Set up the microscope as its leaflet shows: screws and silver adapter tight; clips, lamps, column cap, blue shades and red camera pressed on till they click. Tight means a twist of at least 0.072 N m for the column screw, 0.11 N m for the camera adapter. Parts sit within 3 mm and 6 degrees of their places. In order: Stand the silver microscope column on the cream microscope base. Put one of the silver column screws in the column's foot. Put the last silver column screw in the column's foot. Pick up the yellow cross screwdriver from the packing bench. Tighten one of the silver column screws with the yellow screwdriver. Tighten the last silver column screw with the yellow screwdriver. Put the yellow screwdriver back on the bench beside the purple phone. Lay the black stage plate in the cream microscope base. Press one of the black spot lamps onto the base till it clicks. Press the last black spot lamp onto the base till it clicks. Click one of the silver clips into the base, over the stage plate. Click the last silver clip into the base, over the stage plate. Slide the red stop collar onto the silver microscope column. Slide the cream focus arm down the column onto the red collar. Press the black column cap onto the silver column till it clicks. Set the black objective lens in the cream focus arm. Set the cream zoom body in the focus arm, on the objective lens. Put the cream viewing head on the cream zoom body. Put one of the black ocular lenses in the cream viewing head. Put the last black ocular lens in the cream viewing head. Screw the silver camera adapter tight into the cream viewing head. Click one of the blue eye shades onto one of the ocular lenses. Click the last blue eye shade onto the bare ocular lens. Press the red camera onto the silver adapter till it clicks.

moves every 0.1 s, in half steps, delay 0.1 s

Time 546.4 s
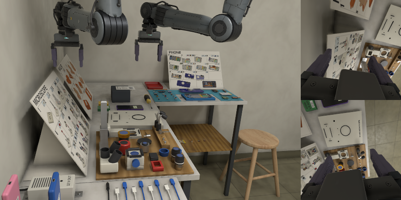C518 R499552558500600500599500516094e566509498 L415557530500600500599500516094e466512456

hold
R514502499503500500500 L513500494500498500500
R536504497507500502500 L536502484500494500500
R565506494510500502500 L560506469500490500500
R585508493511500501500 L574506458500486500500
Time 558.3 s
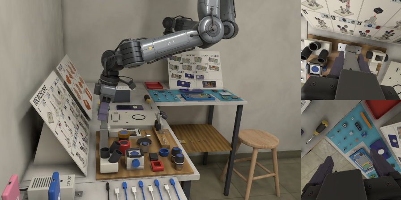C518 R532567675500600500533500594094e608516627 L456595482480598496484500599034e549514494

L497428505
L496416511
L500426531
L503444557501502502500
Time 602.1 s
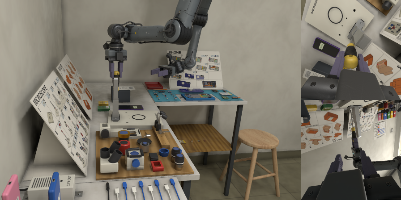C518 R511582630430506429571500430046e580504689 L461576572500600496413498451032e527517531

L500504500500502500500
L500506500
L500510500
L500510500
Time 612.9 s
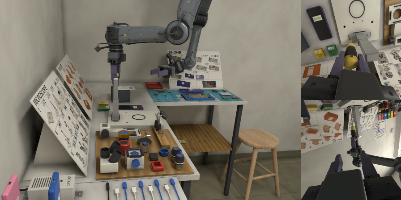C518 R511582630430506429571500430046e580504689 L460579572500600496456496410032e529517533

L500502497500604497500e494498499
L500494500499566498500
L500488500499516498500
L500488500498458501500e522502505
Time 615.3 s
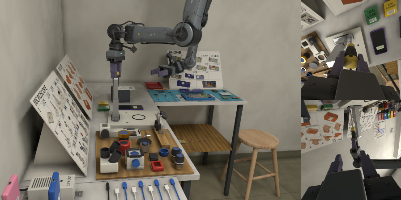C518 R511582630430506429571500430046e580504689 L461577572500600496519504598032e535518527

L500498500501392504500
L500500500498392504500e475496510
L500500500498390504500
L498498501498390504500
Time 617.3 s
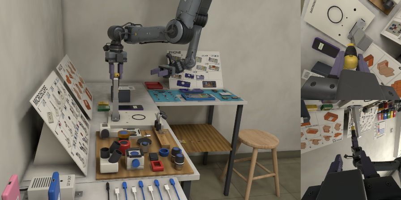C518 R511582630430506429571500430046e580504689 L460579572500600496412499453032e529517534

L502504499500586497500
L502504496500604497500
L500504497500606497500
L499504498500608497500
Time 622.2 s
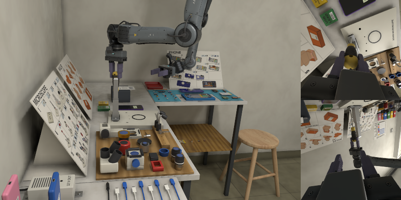C518 R511582630430506429571500430046e580504689 L460578572501600496590498457032e537519529

L499510498
L500508500
L501504502
hold
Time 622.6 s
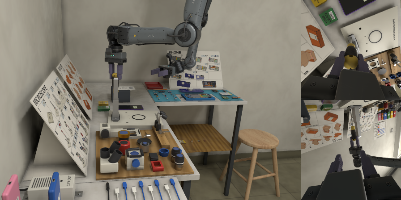C518 R511582630430506429571500430046e580504689 L460579572501600496590498457032e537518529

hold
L501504502500518500500
L501504502500536500500
L501504502502542499500
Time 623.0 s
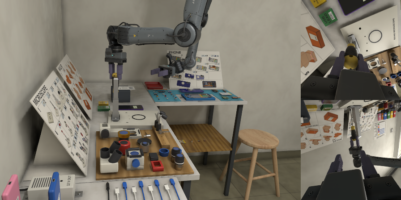C518 R511582630430506429571500430046e580504689 L460579572500600496586497448032e536518529

L500504500502544499500
L500504500502544499500
L502504499502544499500
L503504500502544499500
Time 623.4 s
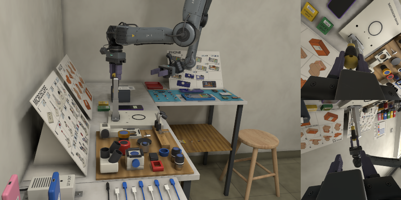C518 R511582630430506429571500430046e580504689 L460579572500600496565497424032e535518530

L501504502502544499500
L501504502500544497500
L501504502500544497500
L503504500502544499500
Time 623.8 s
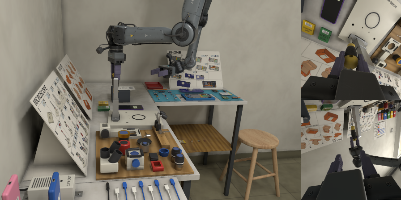C518 R511582630430506429571500430046e580504689 L460579572500600496537496407032e534518531

L502504499502544499500
L502504499502544499500
L503504500500544497500
L503504500500544497500
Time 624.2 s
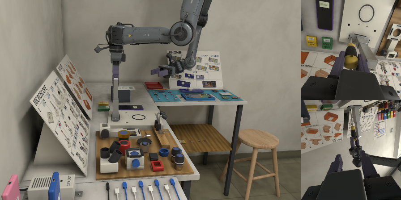C518 R511582630430506429571500430046e580504689 L460579572500600496505496400032e532518531

L502504499500544497500
L502504499500544497500
L502504499499544498500
L502504499500544500500
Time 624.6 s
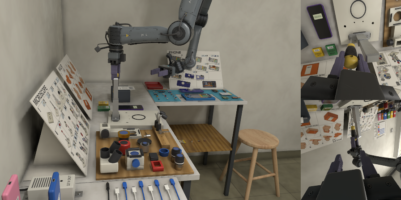C518 R511582630430506429571500430046e580504689 L460579572500600496472497404032e529517532

L502504499500544497500
L502504499500544497500e494500499
L502504499499542498500
L503504497500534500500
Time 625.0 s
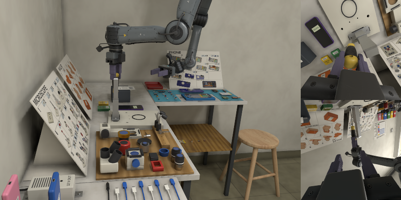C518 R511582630430506429571500430046e580504689 L460579572500600496444497417032e528517532

L500504497500524500500e501500494
L502504499500518500500
L502504499500516500500
L500500500500496500500
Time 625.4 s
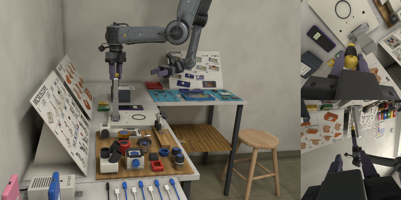C518 R511582630430506429571500430046e580504689 L460579572500600497431498428032e528517533

hold
hold
hold
hold
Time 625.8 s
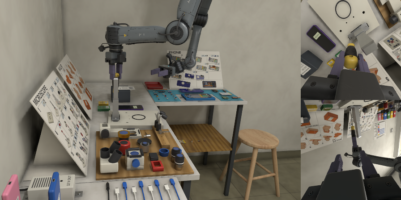C518 R511582630430506429571500430046e580504689 L460579572500600497433498425032e528517533

L500486500500494500500
L500474500500486500500e527502527
L507480502500472500500
L514494499501456502500
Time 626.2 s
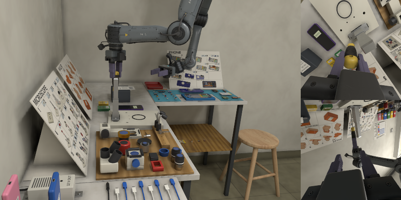C518 R511582630430506429571500430046e580504689 L460576572501600497439498420032e533517537

L515498496500436503500
L515498496500418503500
L513498497500408503500
L515500496501406502500
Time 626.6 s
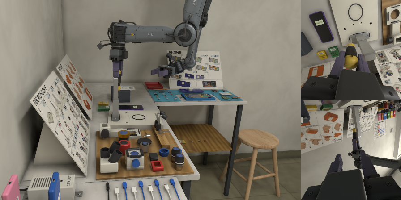C518 R511582630430506429571500430046e580504689 L464575572501600498488498401032e539519534

L515500496501408502500
L516498497500408503500
L515498493500408503500
L512498490501408502500
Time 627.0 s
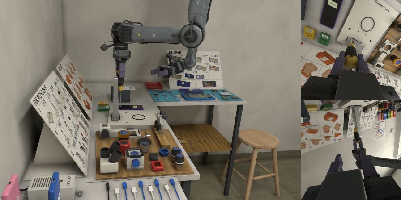C518 R511582630430506429571500430046e580504689 L467575571500600498549498413032e543519531

L513500487501408502500
L514500489500408500500
L514498489500406500500
L514498489501408502500
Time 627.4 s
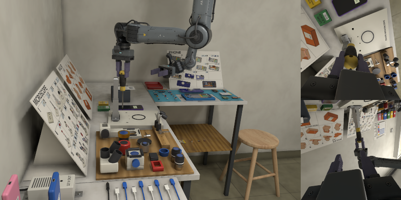C518 R511582630430506429571500430046e580504689 L470575568501600499597499474032e550519526

L513498487501408502500
L513500487500406500500
L507500484500406500500
L504500479500406500500
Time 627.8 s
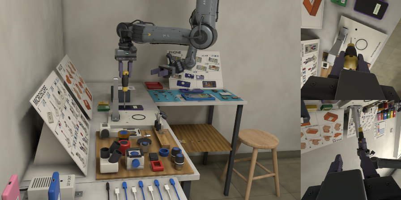C518 R511582630430506429571500430046e580504689 L473575565500600500590500544032e553519522

L501500476499406498500
L501498476499406498500
L502498477500406500500
L502500477500406500500
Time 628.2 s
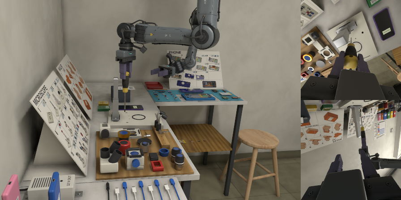C518 R511582630430506429571500430046e580504689 L473574560500600500538500592032e554519519

L501500476500406500500
L499500477500406500500
L496500483500406500500
L491502486500406500500
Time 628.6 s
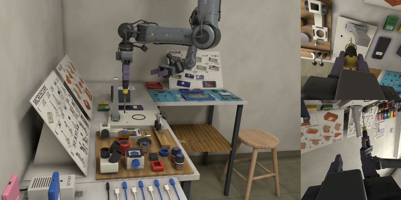C518 R511582630430506429571500430046e580504689 L473575555500600501467499594032e553519517

L487502487500406500500
L486500486502406499500
L487500487502406499500
L487502487500406497500
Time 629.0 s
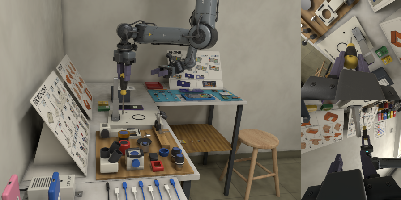C518 R511582630430506429571500430046e580504689 L471575552500600502413499549032e549519518

L487500487500406497500
L486500486500404500500
L487500490500406500500
L488502494500406497500e478500505
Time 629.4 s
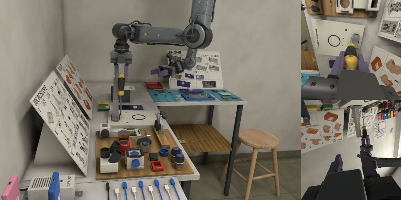C518 R511582630430506429571500430046e580504689 L468575550500600502402500478032e544519518

L487502497500406497500e488500507
L489502496500406497500e495500509
L488500494502406499500e496500511
L486500496502408499500e492500509
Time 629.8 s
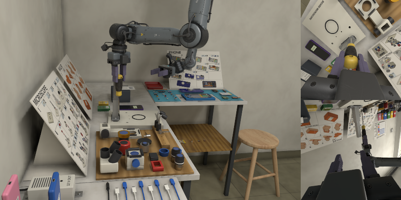C518 R511582630430506429571500430046e580504689 L466576549500600503441502419032e542519520

L487500497500424497500e492500509
L489500496500446497500e492500506
L495500497502472499500e495500507
L499500498
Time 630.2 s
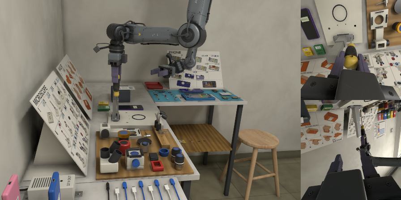C518 R511582630430506429571500430046e580504689 L463576548500600504487504401032e540519522

hold
hold
L498506501
L497510503
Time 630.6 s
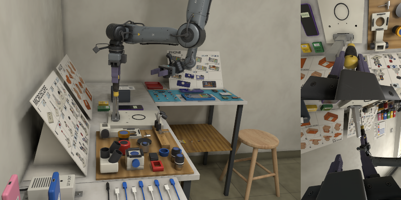C518 R511582630430506429571500430046e580504689 L463576548500600504488504401032e540519523

L497512503
L497510500498500501500
L502508499
L504504499
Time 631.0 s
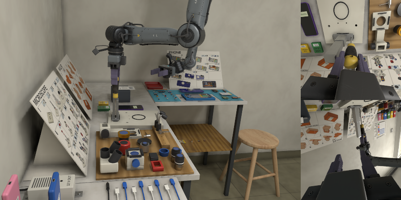C518 R511582630430506429571500430046e580504689 L462578548500600503488503401032e541519526

hold
hold
hold
L502504499500544500500
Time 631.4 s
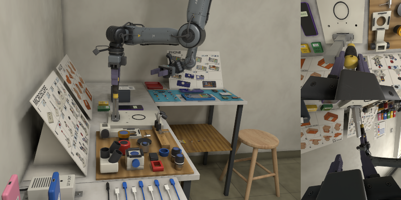C518 R511582630430506429571500430046e580504689 L463578548499600504488503401032e541519526

L502504499500588503500
L503502500500604503500
L503502500498606504500
L502504499500606503500
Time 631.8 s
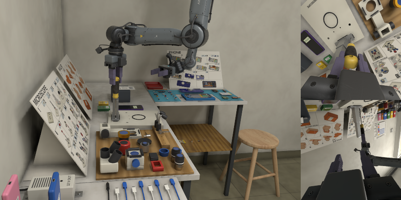C518 R511582630430506429571500430046e580504689 L463578548500600503426502433032e545519525

L502504499501606504500
L502504499501606504500
L502504499499606506500
L502502499499606506500
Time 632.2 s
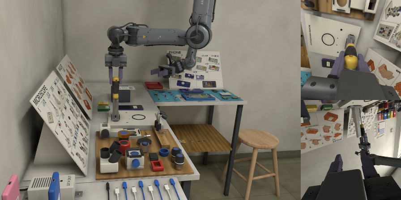C518 R511582630430506429571500430046e580504689 L463578548500600504400500506032e549519526

L500502500501606504500
L500502500500606503500
L501502502498606504500
L503502500501606504500
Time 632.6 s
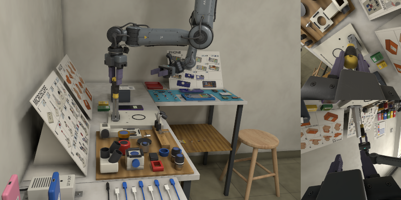C518 R511582630430506429571500430046e580504689 L463578548500600503435497576032e551519526

L502502499501606504500
L500502500500606503500
L500502500498604504500
L500502500498606504500
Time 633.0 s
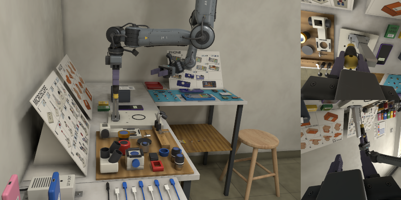C518 R511582630430506429571500430046e580504689 L463578548500600504510496599032e551519528

L500502500500604503500
L500502500498604504500
L500504500499604506500
L500504497501606504500
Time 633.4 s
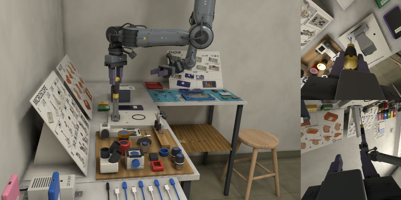C518 R511582630430506429571500430046e580504689 L463578548500600504578498562032e550519530

L500502500498606504500
L500502500498604504500
L499504498498604504500
L499502498501604504500e471500506
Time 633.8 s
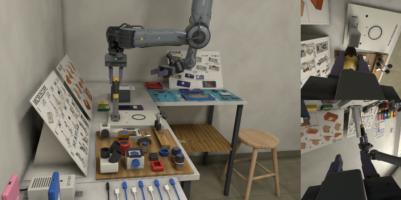C518 R511582630430506429571500430046e580504689 L463578548500600503599500487032e546519531

L500502500501606504500
L500502500501606504500e484500500
L500502500501604504500e496500495
L501502502501604504500e502502496
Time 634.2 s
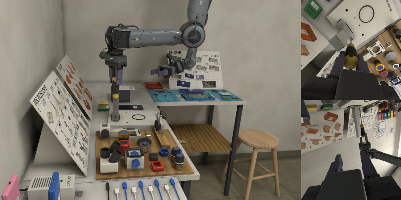C518 R511582630430506429571500430046e580504689 L463578548500600504560503420032e542519532

L501502502500604503500e500502497
L501502502500606503500e502502496
L502502499501606504500e500500497
L502502499501604504500e499502498
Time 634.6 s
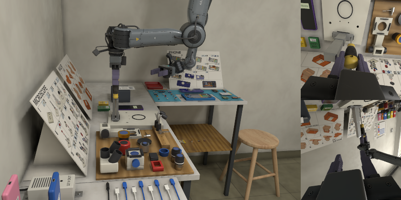C518 R511582630430506429571500430046e580504689 L463578548500600503493503400032e542519532

L500502500500596503500e496500501
L500494500498560501500
L500486500500514500500
L500488500502456499500
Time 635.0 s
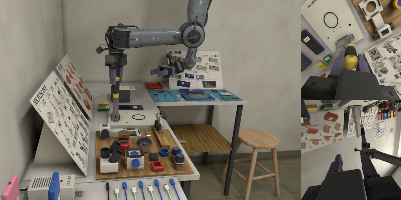C518 R511582630430506429571500430046e580504689 L463577548500600504442503418032e542519535

L500496500500412497500
L500500497499392496500
L499500498499390496500
L498498501500390497500
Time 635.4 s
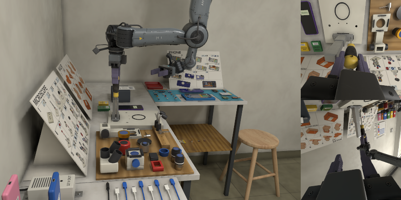C518 R511582630430506429571500430046e580504689 L463577548500600504514504401032e546519533

L500498500500392497500
L500500500500392497500
L500500500499390496500
L500500500499390496500
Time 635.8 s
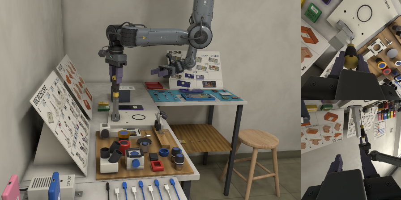C518 R511582630430506429571500430046e580504689 L463577548500600504583502444032e550519531

L500500500500392497500
L500500500500392497500
L500498500499390496500
L500498500499390496500
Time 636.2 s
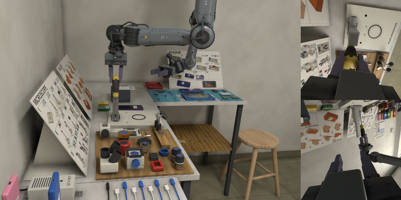C518 R511582630430506429571500430046e580504689 L463577548500600504597500524032e552519528

L500500500500392497500
L500500500502392496500
L500500500501390494500
L498498501499390496500
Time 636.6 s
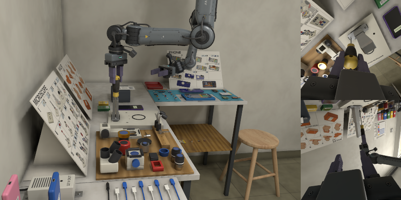C518 R511582630430506429571500430046e580504689 L463577548500600504547497588032e551519527

L499498498499392496500
L502500499500390497500
L500500500500390497500
L500500500499392496500
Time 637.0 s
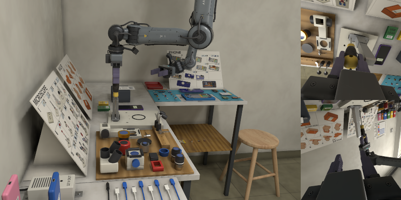C518 R511582630430506429571500430046e580504689 L463576548499600504476496597032e550519525

L500500500501392494500
L498500501500392497500
L500500500500390497500
L500500500499390496500
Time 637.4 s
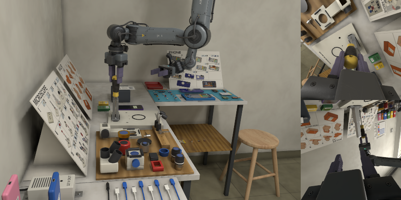C518 R511582630430506429571500430046e580504689 L463577548499600504412498547032e546519524

L498498501501392494500e465498495
L500498500502392496500
L500500500500390497500e487500497
L502502499499390496500e499500496
